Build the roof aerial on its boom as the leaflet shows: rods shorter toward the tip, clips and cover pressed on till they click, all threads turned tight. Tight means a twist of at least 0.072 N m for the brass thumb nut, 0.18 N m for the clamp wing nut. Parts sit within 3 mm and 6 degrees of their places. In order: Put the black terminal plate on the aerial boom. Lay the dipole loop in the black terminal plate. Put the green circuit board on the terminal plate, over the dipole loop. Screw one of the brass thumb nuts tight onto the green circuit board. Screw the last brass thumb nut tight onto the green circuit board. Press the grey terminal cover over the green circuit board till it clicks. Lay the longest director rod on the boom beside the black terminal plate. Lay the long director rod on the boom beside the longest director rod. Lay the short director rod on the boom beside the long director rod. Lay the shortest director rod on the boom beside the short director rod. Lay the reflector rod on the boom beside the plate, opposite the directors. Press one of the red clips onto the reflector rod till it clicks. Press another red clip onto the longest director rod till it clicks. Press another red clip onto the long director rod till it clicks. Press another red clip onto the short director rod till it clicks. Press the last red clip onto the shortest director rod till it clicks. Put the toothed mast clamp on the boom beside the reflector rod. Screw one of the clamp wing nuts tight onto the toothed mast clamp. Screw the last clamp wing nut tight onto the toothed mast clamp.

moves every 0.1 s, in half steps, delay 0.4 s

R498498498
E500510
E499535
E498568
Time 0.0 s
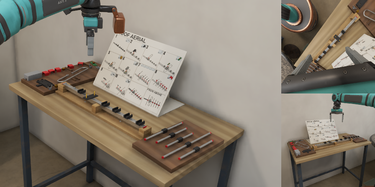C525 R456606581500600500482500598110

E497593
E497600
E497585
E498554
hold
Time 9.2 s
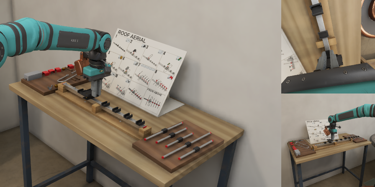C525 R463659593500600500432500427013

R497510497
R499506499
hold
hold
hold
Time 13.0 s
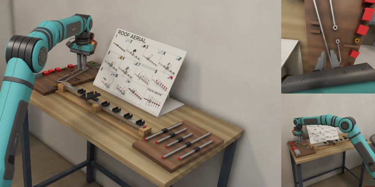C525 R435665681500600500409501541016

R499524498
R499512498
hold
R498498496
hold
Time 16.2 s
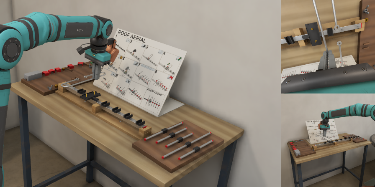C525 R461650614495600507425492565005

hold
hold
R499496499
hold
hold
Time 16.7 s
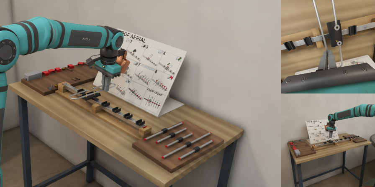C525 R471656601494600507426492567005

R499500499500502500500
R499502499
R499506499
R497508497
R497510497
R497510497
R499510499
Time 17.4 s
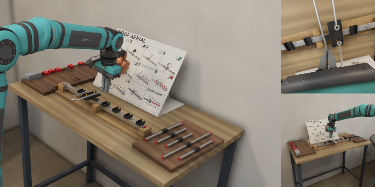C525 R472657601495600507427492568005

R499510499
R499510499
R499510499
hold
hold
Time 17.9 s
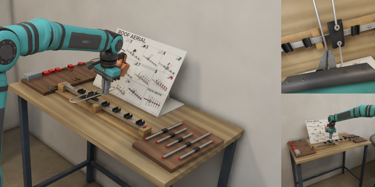C525 R471660601495600506427492568005

hold
R499498499500500500510
hold
hold
hold
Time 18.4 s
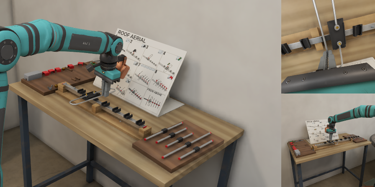C525 R471662601495600507427492568005

hold
hold
R497472497
R494452503
R473446530501496499500
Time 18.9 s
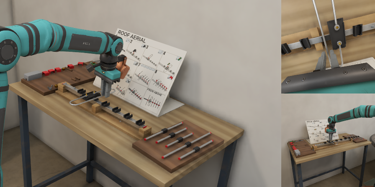C525 R471662601495600506427492568015

R447460563502490496500
R424476594503476492500
R414486608506464489500
R411492613510456487500
R412494615511454488503
R414496618512454488500
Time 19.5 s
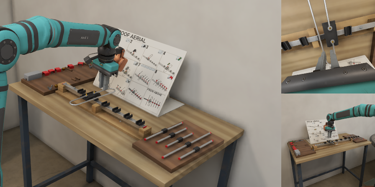C525 R467654606495600507425492566015

R422496626513454489500
R435498632513454490500
R448498638516454491504
R464498642517454492500
R477496646517454493500
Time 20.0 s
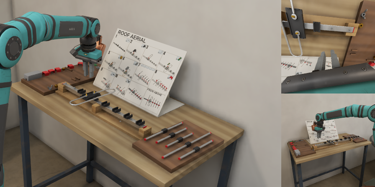C525 R448653632502599512408497539018

R496496647516454495500
R509498648516454494500
R520498648518454495500
R524498647519454497500
R528502645519454498500
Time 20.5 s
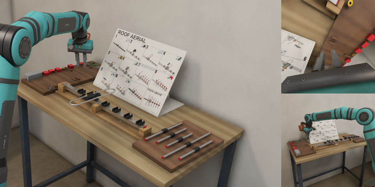C525 R437653664503597523400502503022

R529510642517458499500
R527524626513470500500
R524538601508484501500
R515544562
R508542527
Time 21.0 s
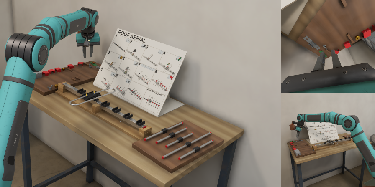C525 R441653698496594535406507468022

R503526504
hold
R499502497
hold
hold
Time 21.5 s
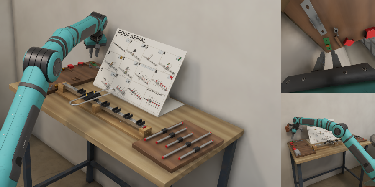C525 R445661718490592539411509456022

R497500501501500498500
R496504503501498498500
R496512503
R498520499
R499526497
R497524496
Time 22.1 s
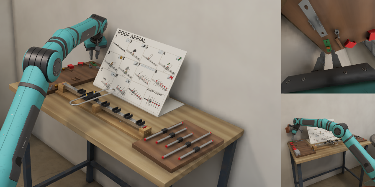C525 R445663718490591539411509456022

hold
R498504499
hold
R499498497500500500479
hold
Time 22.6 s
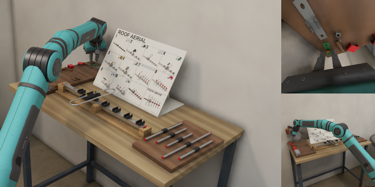C525 R445669719490591539411510455022

hold
hold
R498496499
hold
hold
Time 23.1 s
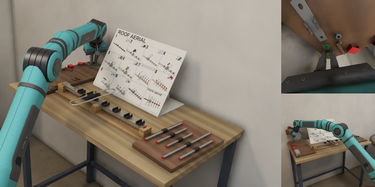C525 R445669719490591539411510455012

hold
R498472492
R495450481500502500500
R490432449501508498500
R481432414500516500500
R477444381500530500500
R474462364500542500500
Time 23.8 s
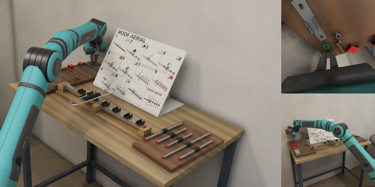C525 R445668718490592539411510455011

R474482355498548499500
R474490351498550499500
R478494349498550499500
R483494349498552498500
R493494349498552498500
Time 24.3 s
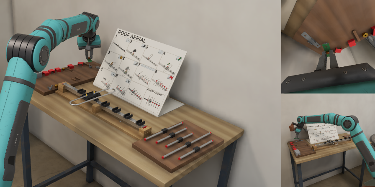C525 R440656696499591541404510475011

R504494348498552500500
R516494349498550500500
R526494348498550500500
R535494350500552498500
R545496351499552498500
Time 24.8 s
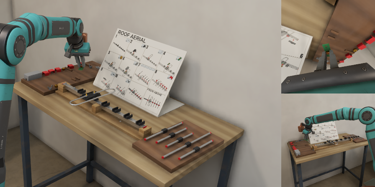C525 R437655662515591538402510515011

R553494355497552499500
R558494358497548499500
R556494369497536499500
R550494385499522498500
R537496410
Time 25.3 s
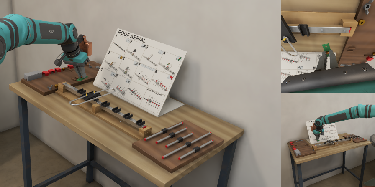C525 R444655628529591529415510552011

R527496437
R513496467
R505496485499500501500
hold
hold
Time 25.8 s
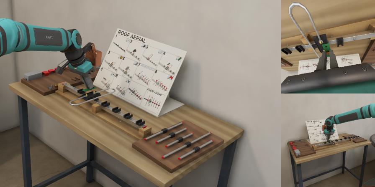C525 R455655602534591522428510569011

hold
R499498499503500500500
R499502499505500503500
R500504497508498503500
R500506497
R500508497
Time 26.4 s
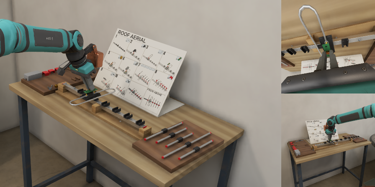C525 R457654600534592521428510569011

R499510498
R499510498
R497508497
R497506497
hold
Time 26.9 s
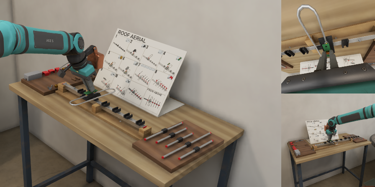C525 R457656600532591525427506569011

hold
hold
R499498498500500500510
R499498498500500500507
hold
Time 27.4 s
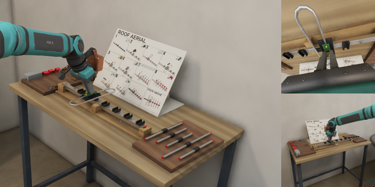C525 R457658600532591525427506569011

hold
hold
hold
R496472501498490501500
R492448509497476503500
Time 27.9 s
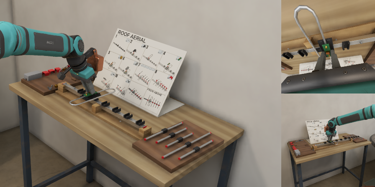C525 R457658600532591525427506569018

R479422531495450507500
R464416558493426508500
R448428589490406507500
R435448609487398506503
R428470620487394504500
R426484625486394504500
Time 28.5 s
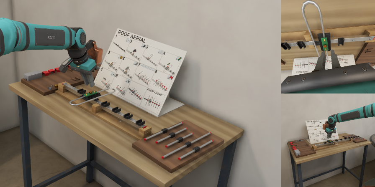C525 R454649603524593528415506553018

R426494626486394500500
R426498624486394499503
R427500624487394495500
R430500624490394494500
R432500623491394492500
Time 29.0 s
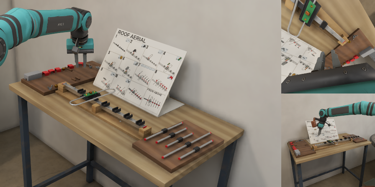C525 R440640628498596527403505475021

R434502623491394489500
R436508623493394488500
R436520622495394487500
R441544615497396486500
R446566604499396486500
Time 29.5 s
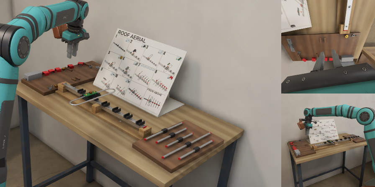C525 R425640657488599510454503411024

R462586578502404486500
R475594551503416488500
R487582523503442493500
R495560508502468497500
R499534502
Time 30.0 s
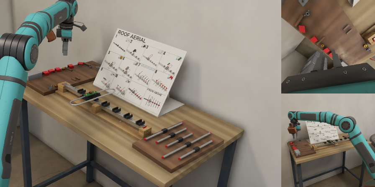C525 R412649683495600499535500406024

hold
hold
hold
R498508496503500500500
R500520494
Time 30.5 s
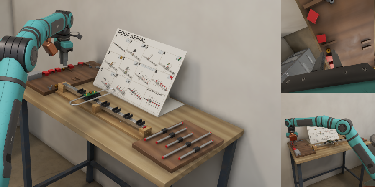C525 R410665688500600499565500424024

R500524494
R500520497
R498512499
hold
hold
R500496497500500500483
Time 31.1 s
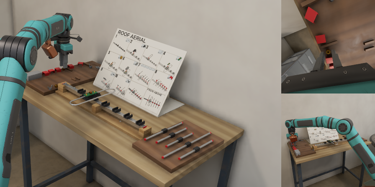C525 R410668688500600500565500424024

hold
hold
hold
hold
hold
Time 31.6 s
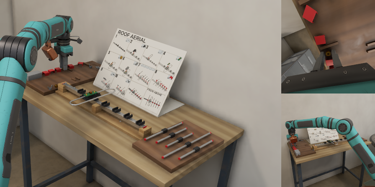C525 R410670688500600500565500424016

R501472493
R507450482
R526432451501498498500
R545434420501496498500
R562448390500492500500
R571464376500490500500
R575482368499488499500
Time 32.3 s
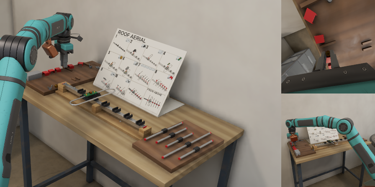C525 R411665686500600500565500424015

R574488367499488499500
R575492367499488499500
R577494367499490499500
R576494366499490499500
R574494365497488500500
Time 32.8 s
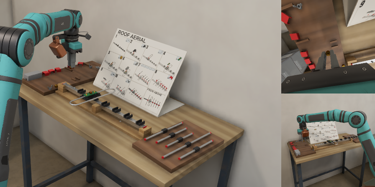C525 R426656661500600501570501429015

R576494367500488500500
R576494368499488498500
R571494376499492498500
R562494389499494498500
R548494415
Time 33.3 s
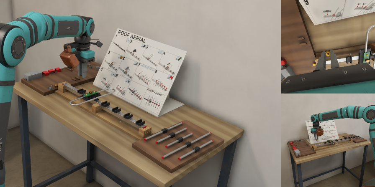C525 R444656631500600501576501436015

R534494439
R517496467
hold
R502498496
hold
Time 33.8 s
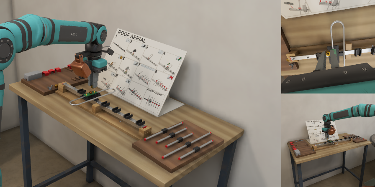C525 R458655606500600501580501440015

hold
hold
R498500497
R498502497
R498506497
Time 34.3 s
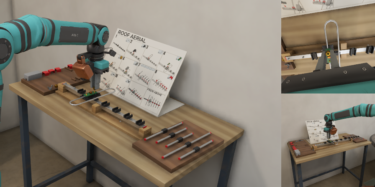C525 R460655603500600501580500440015

R498506497
R498506497
R498504497
R499502498
hold
hold
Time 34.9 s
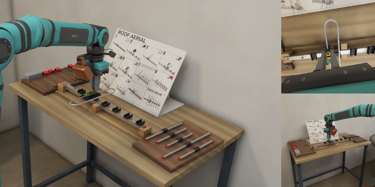C525 R460656603500600501580500440015

R499498498500544500500
R499498498500588500500
R499498498500618500500
R498498499500622500500
R499498497500622500500
R499498498500624500500
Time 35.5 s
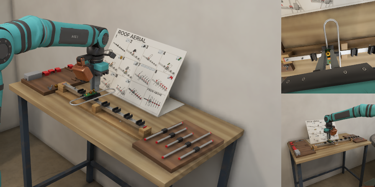C525 R460657603500600500576500435015

R498498498502624500500
R498498496502624500500
R497498497502624499500
R498498496500624500500
R499498498500624500500
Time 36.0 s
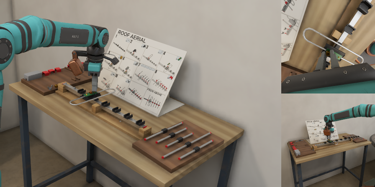C525 R460657603500600499490499400015

R498498499500624500500
R499498497500624500500
R499498498500624500500
R498498498500624498500
R498498498500624498500
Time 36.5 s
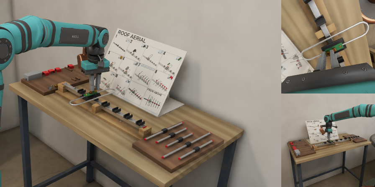C525 R460657603500600500412500453015

R497498497500624500500
R496498497500624500500
R497498497500624500500
R498498499500624500500
R498498499500624500500
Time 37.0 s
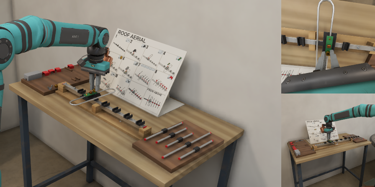C525 R460657603500600500412500548015

R499498498500624500500
R498498498500624500500
R498498498500624500500
R497498499498624501500
R499498498500624500500
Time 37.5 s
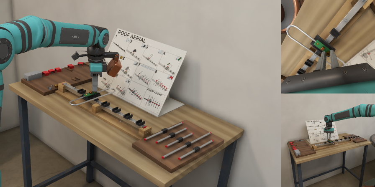C525 R460657603499600500491500600015

R499496498500624500500
R498496499500624500500
R498496499500624500500
R499496498500616500500
R498496498500580500500
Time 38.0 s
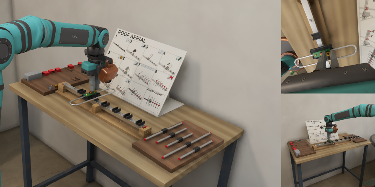C525 R460657603500600500578500562015

hold
R500496498500510500500
hold
hold
R497496497500500500510
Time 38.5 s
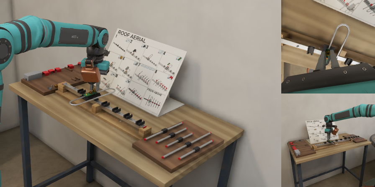C525 R460657603500600500597500477015

R497496497500500500508
hold
R499498498
R499498498500494500500
R499498498500456500500
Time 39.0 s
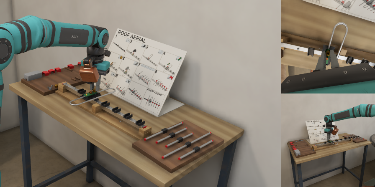C525 R460657603500600500596500473023

R498498499500414500500
R498498498500386500500
R498498498500378500500
R498496498500376500500
R499496497500376500500
